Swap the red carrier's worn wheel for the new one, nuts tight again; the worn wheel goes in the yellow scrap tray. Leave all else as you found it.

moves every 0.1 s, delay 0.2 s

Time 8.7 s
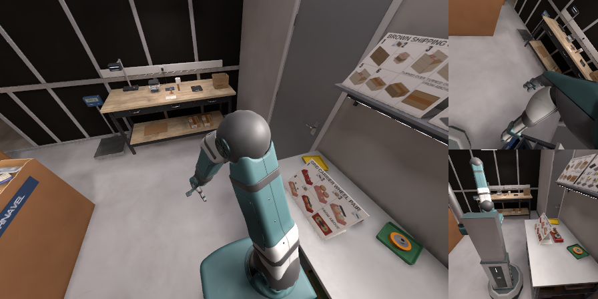C544 R468676351512598484440520578096t515488623i521606624m504606625e509544302

B506500454
B506500449
B507500443
B507500439
B508500434
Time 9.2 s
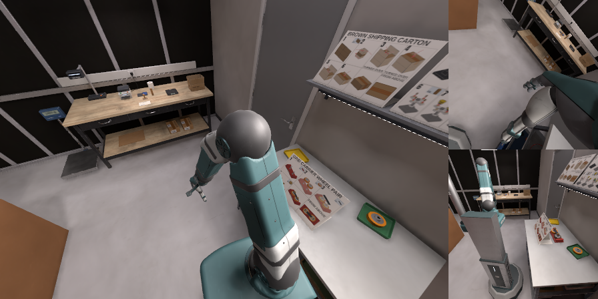C544 R468676351512598484441520578096t515488623i521606624m504606625e509544301

R501500501 B509500430
B509499426
B509499423
B510499420
B510499418
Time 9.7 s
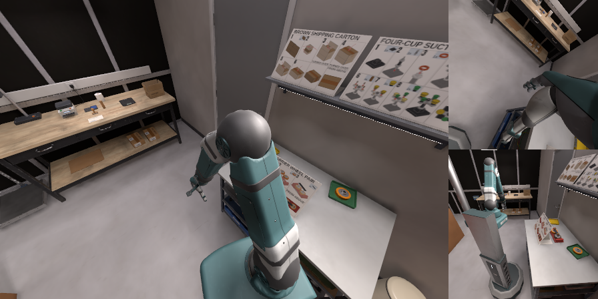C544 R468676351512598484441520578096t515488623i521606624m504606625e509544301

B510499417
B510499416
B510499416
B510499416
B510499417
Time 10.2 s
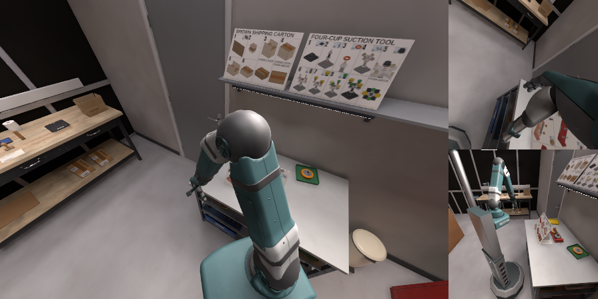C544 R468676351512598484441520578096t515488623i521606624m504606625e510544302

B510499417
B510499420
B510499422
B509499425
B508499428
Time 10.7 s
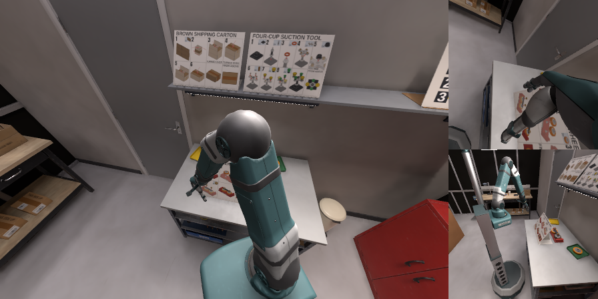C544 R468676351512598484441520578096t515488623i521606624m504606625e509544301

B508499433
B508499437
B507499442
R500500500 B506499446
B506499452
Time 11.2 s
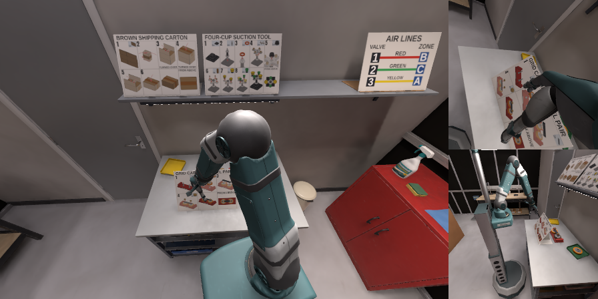C544 R468676351512598484441520578096t515488623i521606624m504606625e509544301

B505500457
B504500464
B504500470
B503500476
R499500500 B502500482
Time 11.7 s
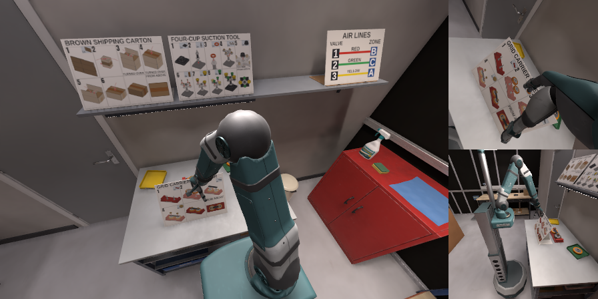C544 R468676351512598484441520578096t515488623i521606624m504606625e509544302

R499500499 B501500489
hold
hold
R498500502499501500500t500501500i500499500m500499500
R490499513496504499500t500512501i500488501m500488500
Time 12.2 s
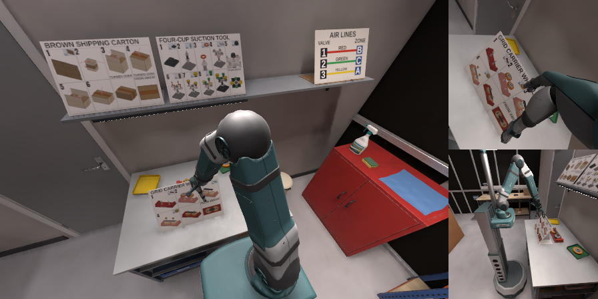C544 R468676351512598484441520578096t515488623i521606624m504606625e510544302

R480499525492507498500t500511501i500487501
R472499534490509497500t500514501i500487501m500488500
R468498539489511496500t500513500i500488500m500488500
R467498540488512496500t500513500i500489500m500488500
R467499540489512495500t500512500i500490500m500488500
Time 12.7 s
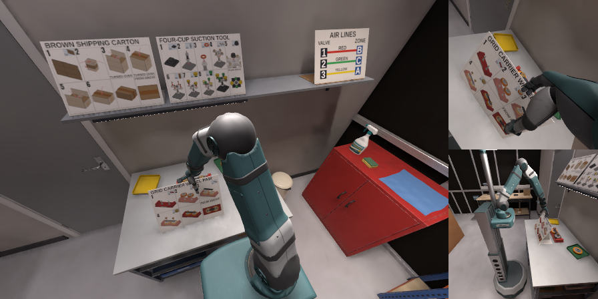C544 R458676362513595470451532581076t515502624i521591626m504593625e505549309

R468503539490511495500t500511500i500490500m500488500
R470507537491511495500t500505500i500496500m500498500
R477514528493508496500t502523495i500485497m500493498
R485518518496505498500t500502500i500498500m500497500
R493512508499503499500t501517496i500486497m500491498
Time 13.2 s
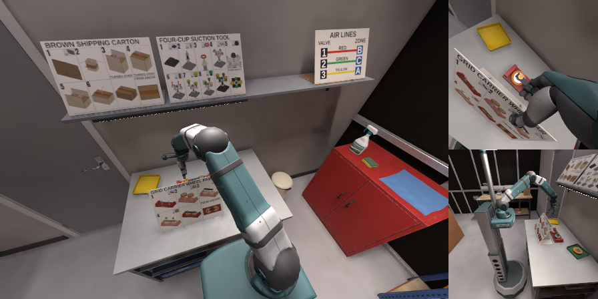C544 R441678382513585449473553580045t515517624i521577626m504578625e493569325

Rt499491502i500505501m500499501
hold
hold
hold
R500500500500500500500
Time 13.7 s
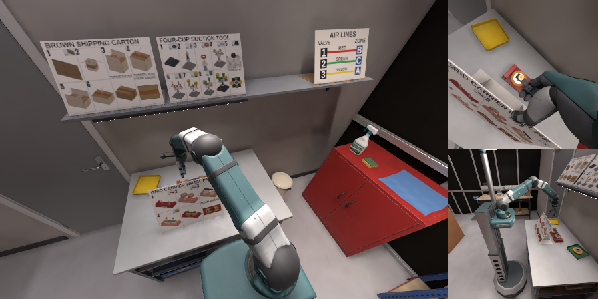C544 R438682385513583446477555580037t515522624i521573625m504574625e489578330

R502506496t500505500i500498500m500499500
R504515490t501514498i500493499m500496499
R505523485t500506499i500497500m500498500
R506528483t500498500
R505526485i500502501
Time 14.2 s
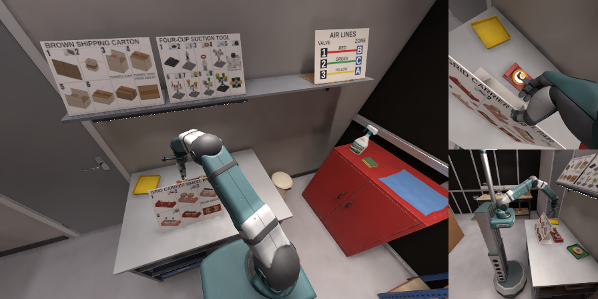C544 R439686382513583446477555580029t516527624i521570625m504572625e489578329

R504520489
R502513493
R501506497t500499500
hold
hold
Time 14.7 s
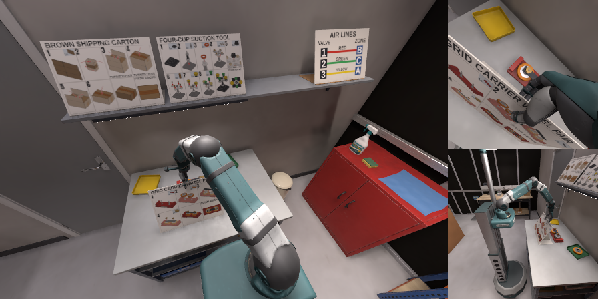C544 R441697376513583446477555580034t515522624i521572626m504572625e487580329

hold
hold
hold
R501500500
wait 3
Rt500505500i500494500m500495500
hold
Ri500493500m500495500
Rt500504500i500493500m500495500
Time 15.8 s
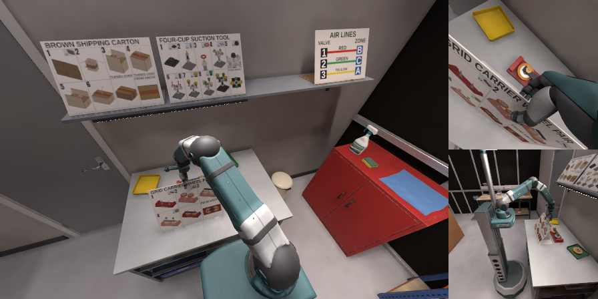C544 R442697376513583446477555580033t515523624i521571626m504571625e487580329

Rt500503500i500493500m500495500
Rt500504500i500493499m500495500
Rt500504500i500493499m500495500
Rt500504500i500498499m500495500
R500499500t500504500m500495500
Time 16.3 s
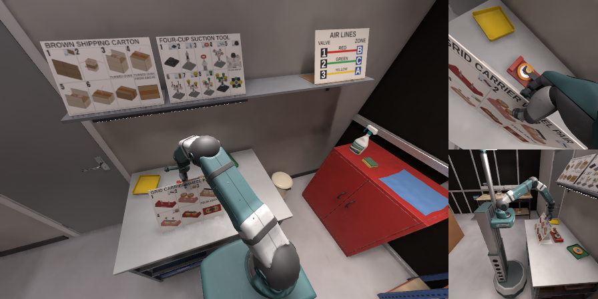C544 R442697376513583446477555580017t515529624i521560626m504563625e487580329

Rt500504500m500495500
Rt500504500m500495500
Rt500504500i500501500m500500499
Rt500504500m500501499
Rt500504500
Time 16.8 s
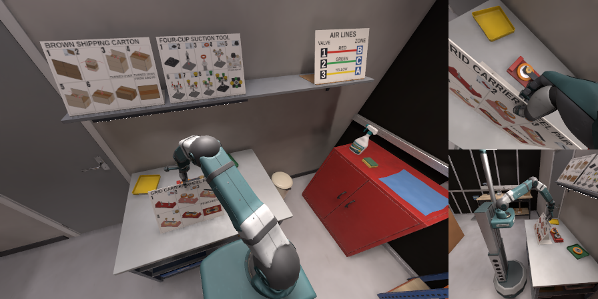C544 R442697376513583446477555580007t516535624i521558625m504556626e487580329

Rt499504500i500501500
Rt499504500
Rt500502499i500499500m500499500
Rt501508497i500495499m500497499
Rt502514494i499491497m500495498
Rt502517492i499489496m500494497
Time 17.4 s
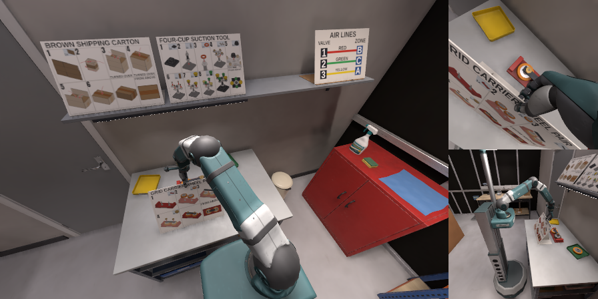C544 R442697376513583446477555580003t515540625i521560625m504557625e487580329

Rt502516493i499491496
Rm501493497
hold
R500497500i500492497
R500493500t501515494
R501489497
R503488492
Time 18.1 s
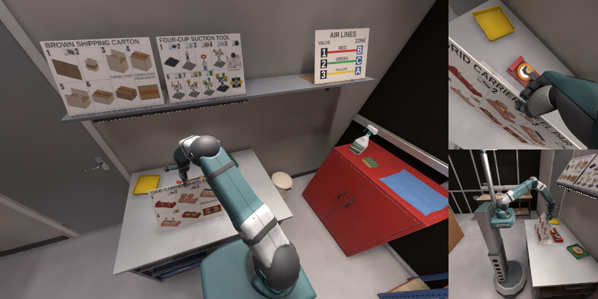C544 R442696376513583446477555580000t516543623i521556624m505556625e487580329

R505489483
R508494472
R510498465
R510500462
R509500465
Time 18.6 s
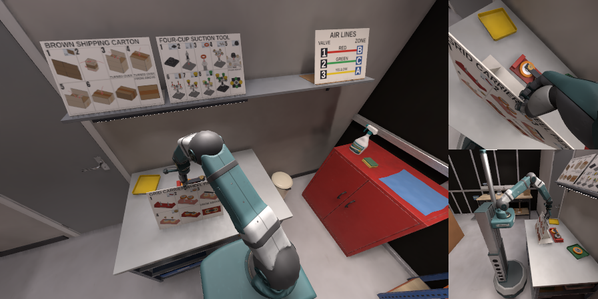C544 R444692366512583446476555580000t516542623i521556624m505556625e489572324

R509502469499500500500
R507506478
R503509490
R500509498
R500508500
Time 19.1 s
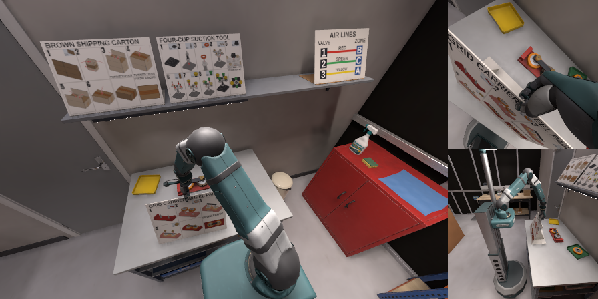C544 R449694351512583446476555580000t516542623i521556624m505555625e490564318

R500506500
hold
hold
R500501500t501512496i499494498m500496498
Rt500504498i500498499m500499499
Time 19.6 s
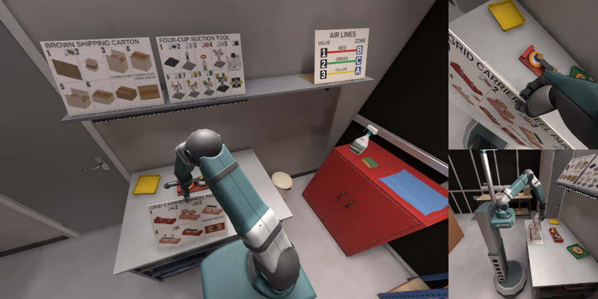C544 R449697351512583446477555580000t516543623i521556624m505555625e488566319

Rt500499500i500501500m500501500
Rt500497500i500503500m500503500
Rt500495500i500505500m500505500
Rt500484500i500515501m500513500
Rt500484500i500511501
Rt500489501i500506501
Rm500502501
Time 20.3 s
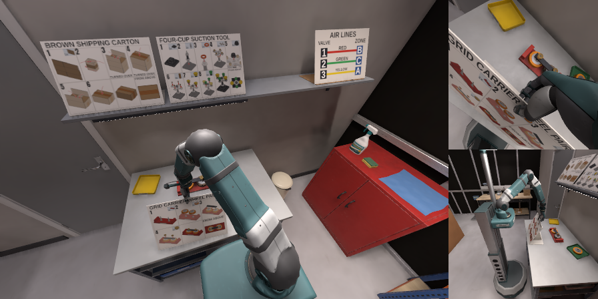C544 R449697351512583446477556580018t515532624i521566625m505565625e488566319

hold
R500498501
R499491505i500501500
R498482509
R496473514500500500500
R495468517
